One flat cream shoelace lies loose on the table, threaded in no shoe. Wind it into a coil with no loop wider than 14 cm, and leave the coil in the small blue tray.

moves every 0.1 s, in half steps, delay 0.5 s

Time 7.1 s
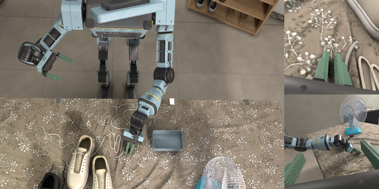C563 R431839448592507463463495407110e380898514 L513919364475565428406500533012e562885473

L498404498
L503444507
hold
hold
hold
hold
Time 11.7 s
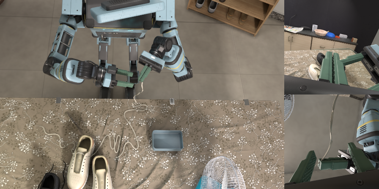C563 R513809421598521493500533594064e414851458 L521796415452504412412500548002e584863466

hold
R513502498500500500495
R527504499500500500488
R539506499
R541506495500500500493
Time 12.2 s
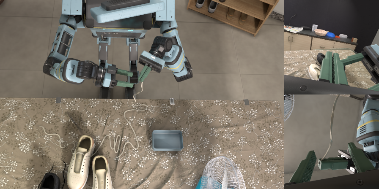C563 R513809421598521493500533594064e414851458 L521796416452504412412500548002e585863466

R541506495
R541506497500500500495
R537506496
R531506497
R517504497
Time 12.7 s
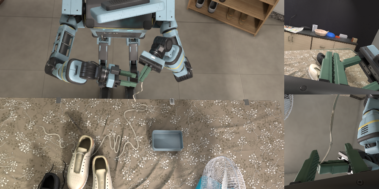C563 R519810421598521493500533594046e419850457 L521796415452504412412500548002e585863466

R506500499
hold
R500500502500500500460
hold
hold
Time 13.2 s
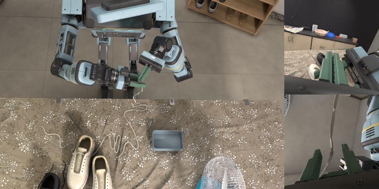C563 R528812420598521493499533594040e426849456 L521796415452504412412500548002e585863466

hold
hold
hold
hold
hold
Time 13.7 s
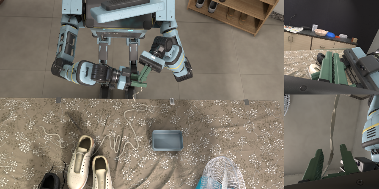C563 R529811420598521493499533594018e426849456 L521796416452504412412500548002e585863466

hold
hold
hold
hold
hold
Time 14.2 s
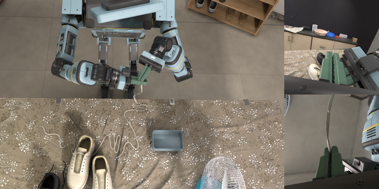C563 R528811420598521493500533594002e426849456 L521797416452504412412500548002e585863466

hold
hold
hold
hold
hold
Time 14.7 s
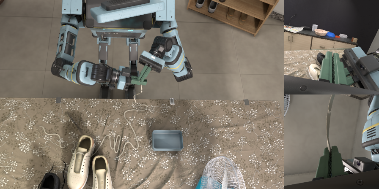C563 R528811420598521493500533594002e426849456 L521796416452504412412500548002e585863466

hold
hold
hold
L500500500500500502522
hold
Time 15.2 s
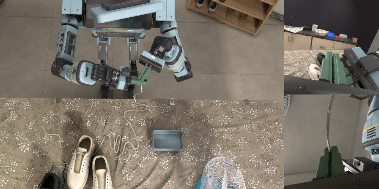C563 R528811420598521493500533594002e426849456 L521796416452504412412500548002e585863466

hold
hold
R499498496 L500500502
R495496485499504506500 L507502518
R488494474500506510500 L518504536498500500500
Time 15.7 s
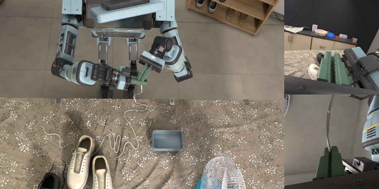C563 R529812420598521493499533594002e426849456 L521796416452503412412499548020e584863466

R483492460501510516500 L525506551496500501500
R482486454502510521500 L527510556495500503491
R491468458503508527500 L516518549495502503500
R504454468505506531500 L502526537493502503486
R517444483504506533500 L486530520493502503500
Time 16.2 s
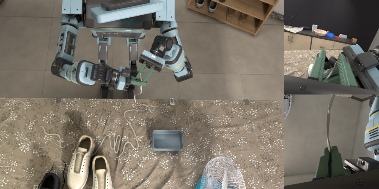C563 R527811417597524491500533594002e426846456 L523797419452503412412500548024e586864467

R527442495505506531500 L472532507493504503500
R542452518504506525500 L457524488495506503500
R558474549501506514500 L442514461495510503500
R542492570 L456504437497510504500
R496502581e456528486 L499502427
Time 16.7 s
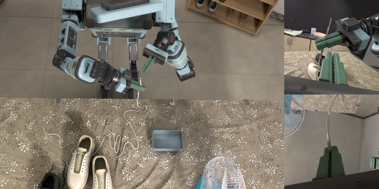C563 R527802407587547487498530595002e435823456 L525802430451497413413500549002e590872472

R450510576500500498500 L542496432498500502500
R421518565 L569488441496496501500
R407524557500500500500 L578484449495492503500
R402526550502502500500 L573484456495490503500
R399528543502504500500 L564486463498490502500
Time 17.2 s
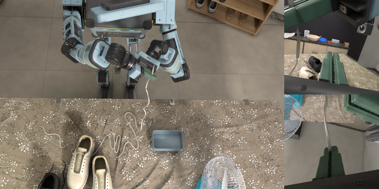C563 R535795421580558484498528596002e440813459 L517806419446493416416499555002e585877473

R394526536502506500500 L556488469500488500500
R391526531502508500500 L553488477502486498500
R390526527500508500500 L552488481502486498500
R389526521500508500500 L553486485502486498500
R391526517502508500500 L553488487502486498500
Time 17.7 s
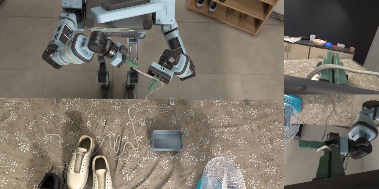C563 R512801435580557482501529596002e415824458 L535802406451489413413500549002e594875476

R392526513502510502500 L552488491502486500500
R391524509500510502500 L556488496502486500500
R389524507500508500500 L557486498502488498500
R390524503502508500500 L555488502502488498500
R391524497502508500500e435532570 L556488506502486500500
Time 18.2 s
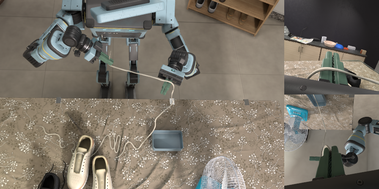C563 R483808442579557476509528595002e389833467 L549799401462491408407500538002e599871477

R390524493500510500500 L557488510502486500500
R392524489500510502500 L557488512502486498500
R391524487500510502500 L556488516502488498500
R391524483500508500500 L555488520502488500500
R392524477500508500500 L557488522502486500500
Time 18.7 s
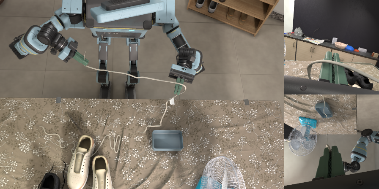C563 R453814443576557469517528594002e368842484 L564795401474493404404499527002e604868479

R397524476500508500500 L553488524502488500500
R399522472500510500500 L552490528502488498500
R411520474500508500500 L546490526502490498500
R425518475502506502500 L540492525502490500500
R437514477502506502500 L533494522500492500500
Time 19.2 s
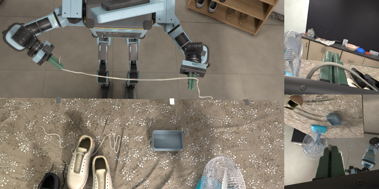C563 R424821439573557463525529593002e356845504 L579792406485495401401499515002e611865483

R451512481500506500500 L525494519500494500500
R466508488 L516496513500496500500
R485504493 L507496505
L502500500
hold
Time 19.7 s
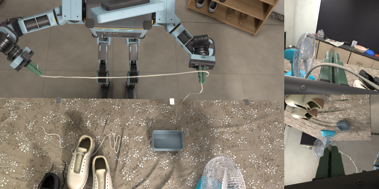C563 R402825432570558458531528591002e353844513 L591790413494496400400500506002e617863488

hold
hold
hold
hold
hold
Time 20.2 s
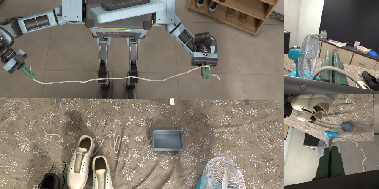C563 R398827431570557457532528590002e353844513 L593789415496496400400500504002e618863489

hold
hold
hold
hold
hold
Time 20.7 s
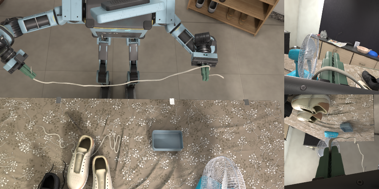C563 R398827431570557457532528590002e353844513 L593789415496496400400500504002e618863489

hold
hold
hold
hold
hold
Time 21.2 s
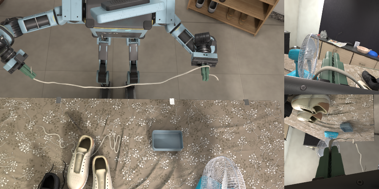C563 R398827431570557457532528590002e353844513 L593789415496496400400500504002e618863489

hold
hold
hold
hold
hold
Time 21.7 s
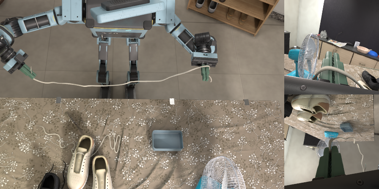C563 R398827431570557457532528590002e353844513 L593789415496496400400500504002e618863489

hold
hold
hold
hold
hold
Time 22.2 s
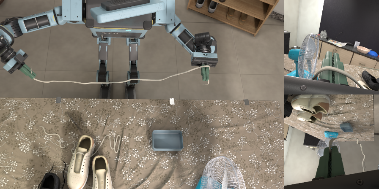C563 R398827431570557457532528590002e353844513 L593789415496496400400500504002e618863489

hold
hold
hold
hold
hold
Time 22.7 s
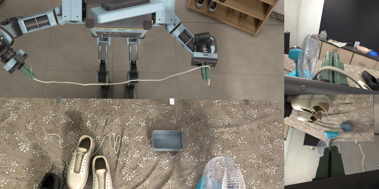C563 R398827431570557457532528590002e353844513 L593789415496496400400500504002e618863489

hold
hold
hold
hold
hold
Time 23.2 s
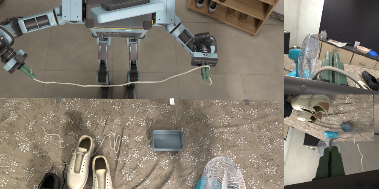C563 R398827431570557457532528590002e353844513 L593789415496496400400500504002e618863489

hold
hold
hold
hold
hold
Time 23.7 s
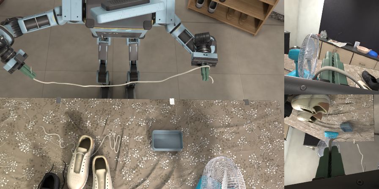C563 R398827431570557457532528590002e353844513 L593789415496496400400500504002e618863489

hold
hold
hold
hold
hold
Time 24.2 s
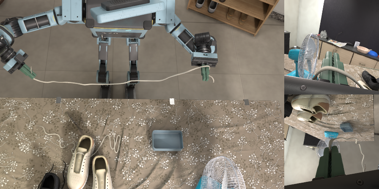C563 R398827431570557457532528590002e353844513 L593789415496496400400500504002e618863489

hold
hold
hold
hold
hold
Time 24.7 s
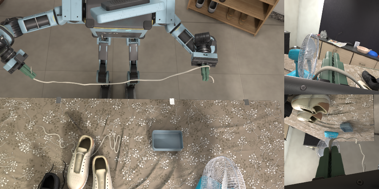C563 R398827431570557457532528590002e353844513 L593789415496496400400500504002e618863489

hold
hold
hold
hold
hold
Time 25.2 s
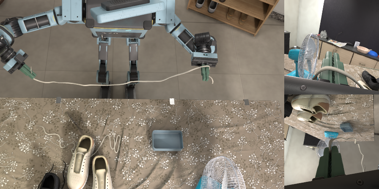C563 R398827431570557457532528590002e353844513 L593789415496496400400500504002e618863489

hold
hold
hold
hold
hold
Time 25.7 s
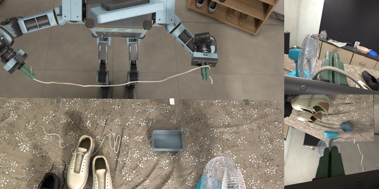C563 R398827431570557457532528590002e353844513 L593789415496496400400500504002e618863489

hold
hold
hold
hold
hold
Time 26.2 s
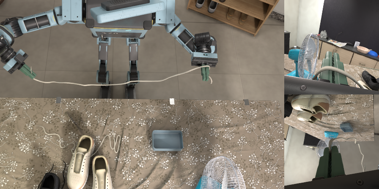C563 R398827431570557457532528590002e353844513 L593789415496496400400500504002e618863489

hold
hold
hold
hold
hold
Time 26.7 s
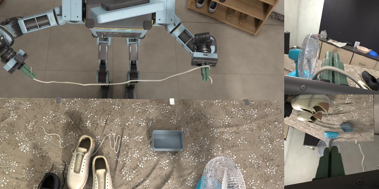C563 R398827431570557457532528590002e353844513 L593789415496496400400500504002e618863489

hold
hold
hold
hold
hold
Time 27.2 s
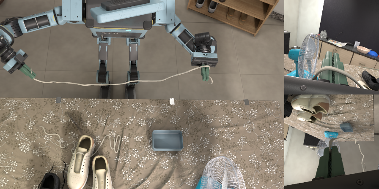C563 R398827431570557457532528590002e353844513 L593789415496496400400500504002e618863489

hold
hold
hold
hold
hold
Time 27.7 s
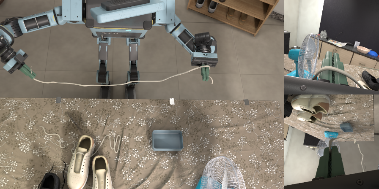C563 R398827431570557457532528590002e353844513 L593789415496496400400500504002e618863489

hold
hold
hold
hold
hold
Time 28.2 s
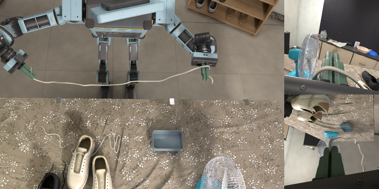C563 R398827431570557457532528590002e353844513 L593789415496496400400500504002e618863489

hold
hold
hold
hold
hold
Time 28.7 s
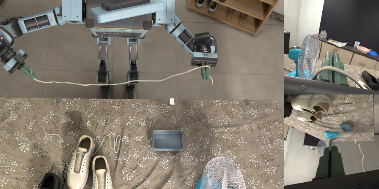C563 R398827431570557457532528590002e353844513 L593789415496496400400500504002e618863489

hold
hold
hold
hold
hold
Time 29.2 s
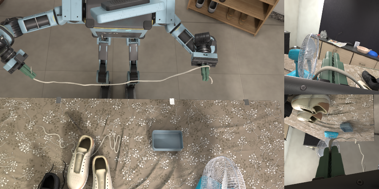C563 R398827431570557457532528590002e353844513 L593789415496496400400500504002e618863489

hold
hold
hold
hold
hold
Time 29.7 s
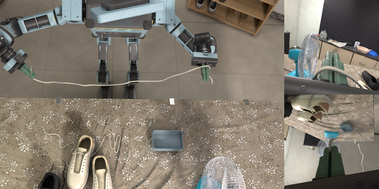C563 R398827431570557457532528590002e353844513 L593789415496496400400500504002e618863489

hold
R515494505488490508500 L493502495
R531490508477478516500 L483506491500504500500
R545486510468468521500 L478508488498506500500
R557484512463462524500 L472510487498506500500
R567478512454454530500 L466510486498506500500
R577476514447446533500 L462512485498508500500
